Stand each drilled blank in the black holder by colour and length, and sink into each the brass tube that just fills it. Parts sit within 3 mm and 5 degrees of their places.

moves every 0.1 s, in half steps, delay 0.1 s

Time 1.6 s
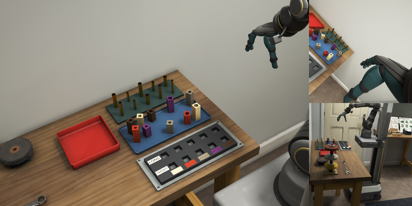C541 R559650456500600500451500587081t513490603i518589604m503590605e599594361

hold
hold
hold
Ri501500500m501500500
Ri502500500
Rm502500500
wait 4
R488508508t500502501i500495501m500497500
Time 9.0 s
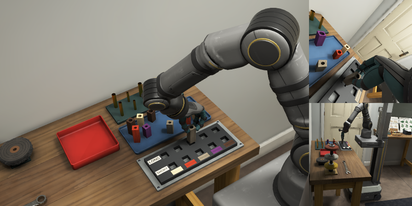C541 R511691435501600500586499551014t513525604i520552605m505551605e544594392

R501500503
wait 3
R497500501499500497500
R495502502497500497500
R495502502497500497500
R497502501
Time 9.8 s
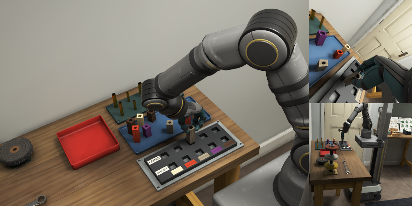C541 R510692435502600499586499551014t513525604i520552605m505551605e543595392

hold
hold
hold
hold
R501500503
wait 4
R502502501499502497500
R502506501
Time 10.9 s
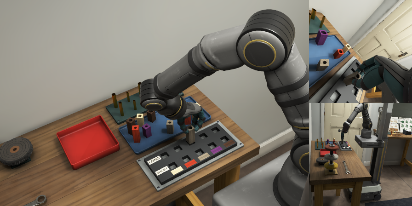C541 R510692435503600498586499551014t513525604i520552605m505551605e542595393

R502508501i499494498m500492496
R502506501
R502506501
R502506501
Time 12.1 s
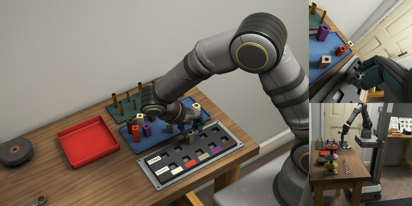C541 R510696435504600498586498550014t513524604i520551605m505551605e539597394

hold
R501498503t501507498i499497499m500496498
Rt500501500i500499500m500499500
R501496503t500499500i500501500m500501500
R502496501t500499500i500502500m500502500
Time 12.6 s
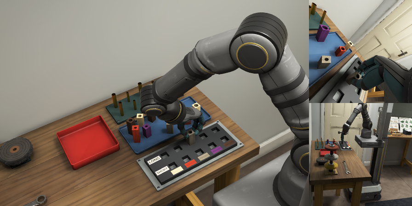C541 R510696435504600498586498550015t513524605i520552605m506551605e539597394

R502494501t500498500i500503500m500502500
R502490501t500498500i500503500m500503500
R500480500t500492500i500509500m500510500
R499472504500502500500t500494500
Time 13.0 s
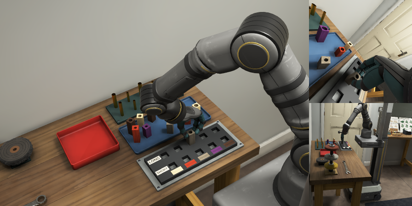C541 R510695435504600498586498550020t513521605i520554605m506554605e540597394

R490466515502516501500
R477466530501534503500i500503500
R464476546501554503500
R453490557501564503500
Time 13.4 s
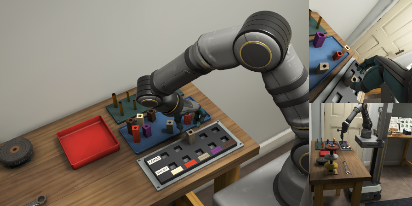C541 R509690437503600499590498543034t513516605i520562605m506563605e540597394

R453506559503568503500
R456516556503564503500
R464524546503554503500
R472530536502542501500
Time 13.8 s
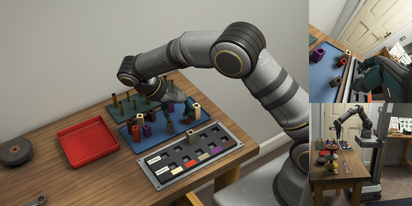C541 R500690446501600499600499504035t513516605i520563605m506563605e531607403

R483532521502524501500
R494528510
R499516504501502503500
hold
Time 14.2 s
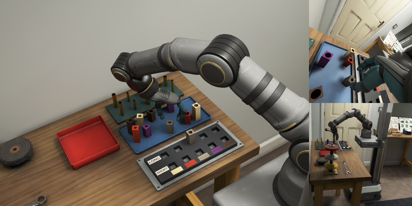C541 R496695451501600500599499485035t513516605i520563605m506563605e526616408

hold
R502500501500500500500
hold
hold
hold
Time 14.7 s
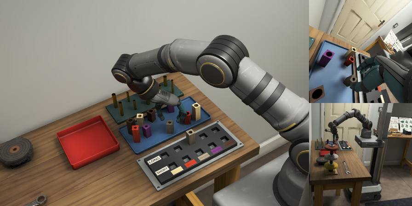C541 R496696451500600500599500485035t513516605i520563605m506563605e526617409

R500510500t500506500i500496500m500495500
R500520500
R500528500t500506500i500496500m500495500
R500524500t500505500i500496500m500495500
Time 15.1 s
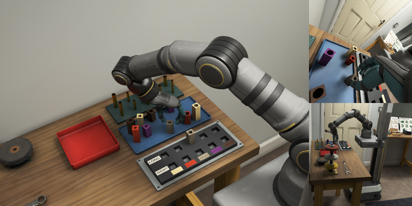C541 R496698451500600500599500485027t513520605i520560605m506559605e525618409

R500516500t500505500i500496500m500495500
R502508501t500505500i500496500m500495500
Rt500505500i500496500m500495500
R502500501t500501500i500496500m500499500
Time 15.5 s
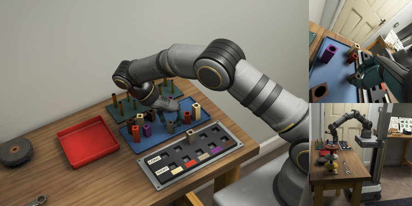C541 R496701451500600500599500485017t513525605i520555605m506554605e525619409

Rt500502499i500499500
Rt500507498i500498500m500497499
Rt501513497i499497499m499494498
Rt501515495i499494498m499492497
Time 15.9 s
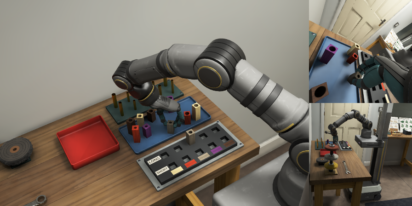C541 R496701451500600500599500485016t513525605i520554606m506553606e525619409

hold
R502498501i499493498m500492497
R502488501500498500500t501514496
R503472499
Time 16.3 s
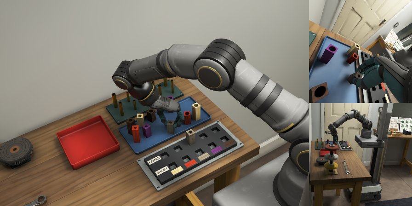C541 R496701451500600500599500485014t513527604i520554605m505553605e525619409

R510446491500490500500
R520422478500482500500e535436473
R536408454498464499500
R553408433499448497500
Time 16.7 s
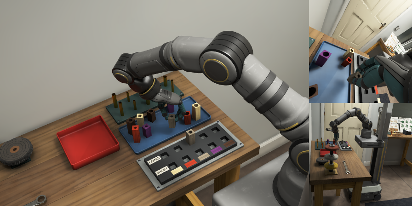C541 R498691449500600500600500492014t513527605i520554605m506553605e527613406

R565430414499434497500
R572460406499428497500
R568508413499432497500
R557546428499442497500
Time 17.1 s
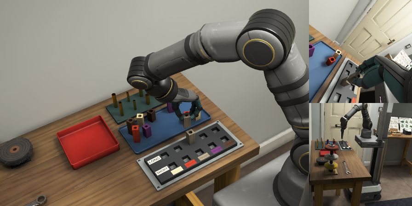C541 R509680434501600500595499531014t513527605i520554605m506553605e542595394

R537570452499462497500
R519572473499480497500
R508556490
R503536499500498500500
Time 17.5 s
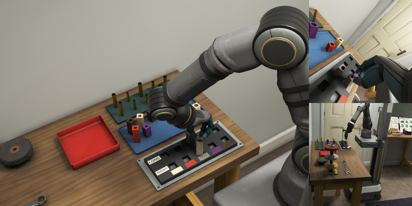C541 R515693425503600500585498552000t514537602i519549604m505547603e546592389

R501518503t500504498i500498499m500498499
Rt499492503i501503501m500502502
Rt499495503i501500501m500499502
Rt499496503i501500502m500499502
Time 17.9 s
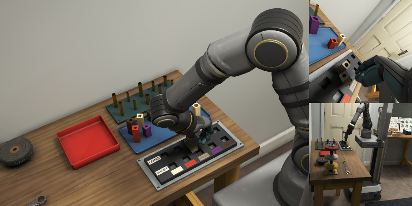C541 R515695425502600500585498552000t513536602i519549604m505547604e545593389

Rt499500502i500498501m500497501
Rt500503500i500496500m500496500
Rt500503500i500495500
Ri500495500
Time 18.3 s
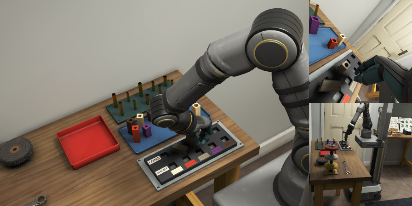C541 R515695425502600500585498552000t513535605i520547605m505544605e545593389

hold
Rt500496501i501505502m499496497
Rt499481503i501519503m498490485
Rt499469502i498535501m498489470
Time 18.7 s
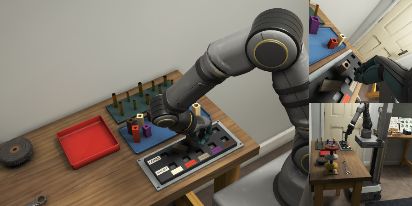C541 R515695425502600500585498552000t513534605i521547607m505542604e545593389

Rt501464499i495533498m500495464
Rt501473497i493528496m501503472
Rt501481496i495517495
Rt500489497i496510497
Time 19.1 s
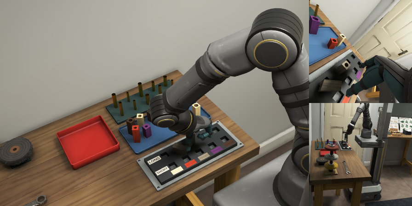C541 R515695425502600500585498552048t513498606i516582606m504535565e545593389

hold
hold
hold
hold
R502490501t500507501i500497501
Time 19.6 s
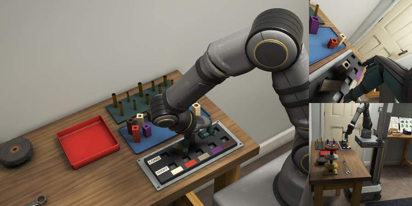C541 R515695425502600500585498552060t513490603i513589604m505536563e545593389

R499478502498498499500t500513501i500492501
R494460504488492493500t500516501i500489501
R484452508474484483500t500513500i500488500
R469456513456472469500t500512500i500488500
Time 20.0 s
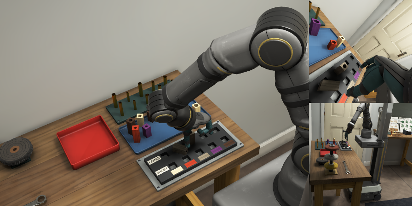C541 R515691425504600497584498554042t513503605i513579605m505536563e546592389

R455470516444464456500t500512500i500488500
R448488518439458447500t500508500i500488500
R448500516443458444500i500495500
R454512514449460445500t500502500i500495500
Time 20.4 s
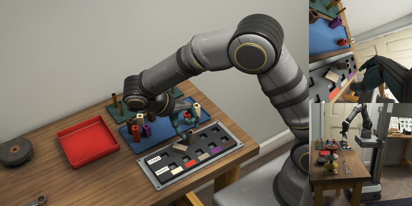C541 R507686427539586467567498574023t513515604i513564605m505536563e534602397

R457518511455464447500t500499500i499500500
R460526508462468450500t500502500i500495500m500500499
R467532506469472455500t500501500i500498500
R476540505477478465500t500504500i500496500
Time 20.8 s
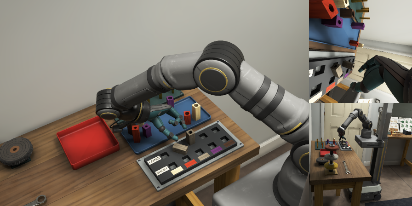C541 R501688428567562459552500585021t513516605i513562605m505536562e523615401

R485544505486484477500t500501500i499500500
R492538503494492489500i500501500m500500501
R499528502i500501500
R502516501
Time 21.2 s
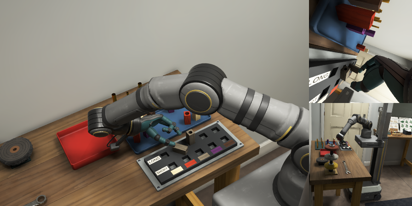C541 R498695429578548461544501590019t513517605i513562605m505536562e516629402

hold
R500500500500500500500
hold
hold
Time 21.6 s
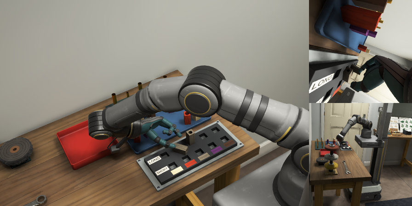C541 R498696429578548461544500590019t513517605i513562605m505536563e515630402

hold
R501506503
R501514503
R501524503
R502528501
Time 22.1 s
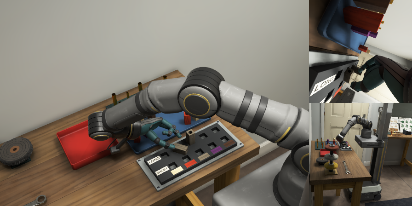C541 R498698429579548461544500590019t513517605i513562605m505536563e515632402

R502526501
R502524501
R502516501
R502510501
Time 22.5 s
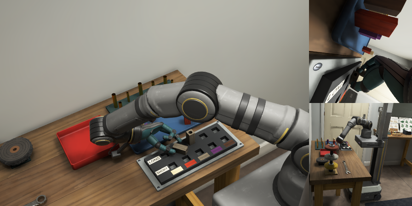C541 R498703429579548461544500590019t513517605i513562605m505536563e514635402

hold
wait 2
Rt500505500i500495500
hold
Rt500505500i500495500
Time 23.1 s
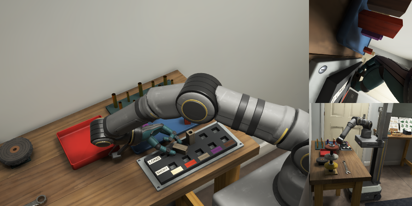C541 R498703429579548461544500590017t513519605i513560605m505536563e514635402

Rt500505500i500494500
Rt500504500i500495500
Rt500504500i500494500
Rt499504500i500494500
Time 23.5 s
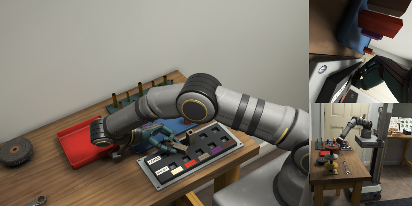C541 R498703429579548461544500590008t513524605i513554606m505536563e514635402

Rt500504499i501495499
Rt501511497i502489496m500500498
Rt502518494i503483493m500500497
Rt502519493i503482493
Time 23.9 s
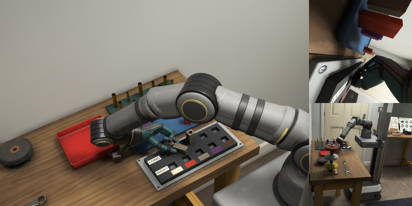C541 R498703429579548461544500590006t513525605i513552605m505536561e514635402

Rt502520493i503481493m500500497
hold
Rm500500497
Rt504519493i501481492
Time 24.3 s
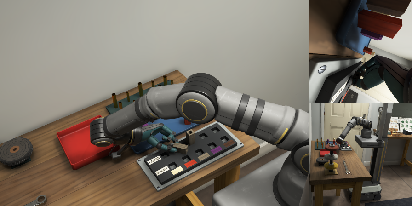C541 R498703429579548461544500590005t512526604i516552606m505536559e514635402

hold
R502492501m501500497
R502476501
R493454508500498500500
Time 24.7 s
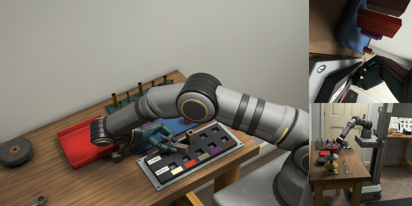C541 R498702429578548461544500590005t512526604i517552606m506536555e514634402

R479436520501496503500t505519493m500501498
R459424533503488510500
R441416545507478520500
R438416546511464530500
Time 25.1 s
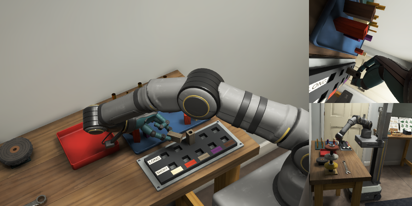C541 R493692433578551465540501592006t513526604i517552606m506537553e514632401

R451424541512454539500
R469438528511450543500
R484450517507448546500
R494460510503448546500t505519493i500480492
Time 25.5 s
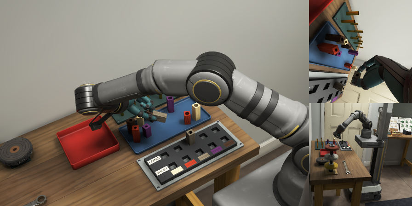C541 R485680440570570489514501599006t513526604i517552606m506537553e519619398

R501466507498448547500
R507470505494446547500
R511474504492444546500
R514476502488444547500
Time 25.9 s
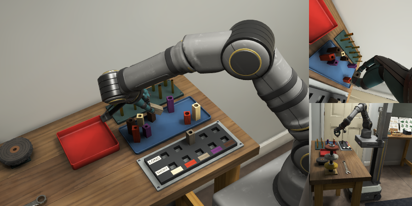C541 R484674442544589510477501597006t516526604i517552606m506537553e540596392

R517480500482444545500
R520484499479446541500
R520488497476446538500
R520492499478452532500
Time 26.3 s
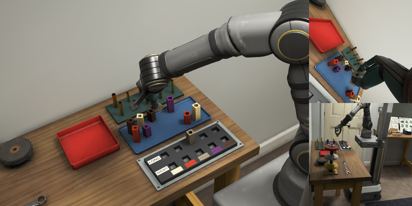C541 R486671442519598510449502586006t516526604i517552606m506537553e554589388

R515492500481460525500
R513494501484470519500
R511496500486476514500
R510498502488480513500
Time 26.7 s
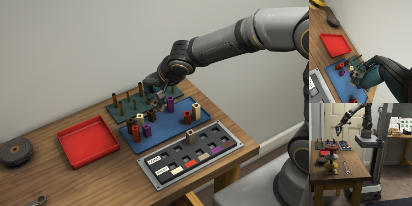C541 R488670441502600500429501570006t516526604i517552606m506537553e564587384

R509498499489480511500
R509498499488480508500
R511500500488478508500
R513500499485476509500
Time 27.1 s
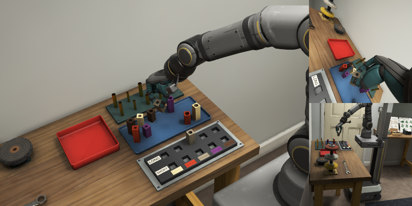C541 R490670441497600494422502562006t516526604i517552606m506537553e566586384

R516502498482470512500t504519493i500480491
R519502495475462514500
R524504495468450515500
R532508491464438515500t504519493i494479490
